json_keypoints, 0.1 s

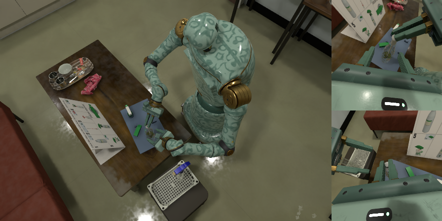R 552 66 743, 63 44 -63, 58 -82 1, 11. L 548 136 731, 33 -76 -57, -92 -40 0, 66. Base. Camera 627 562 1866, -17 -42 -89, -90 44 -4
{"right": {"points": [475.8, 12.9, 819.6, 543.1, 78.5, 743.4, 560.7, 53.5, 743.5]}, "left": {"points": [508.0, 227.1, 799.1, 508.3, 119.3, 731.3, 586.7, 153.6, 731.0]}, "base": [0.0, 0.0, 0.000]}

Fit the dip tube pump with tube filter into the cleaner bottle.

{"right": {"points": [475.7, 12.1, 804.4, 545.9, 73.4, 728.2, 557.5, 57.0, 728.3]}, "left": {"points": [508.0, 226.9, 799.0, 508.4, 119.1, 731.2, 586.8, 153.4, 731.0]}, "base": [0.0, 0.1, 0.000]}
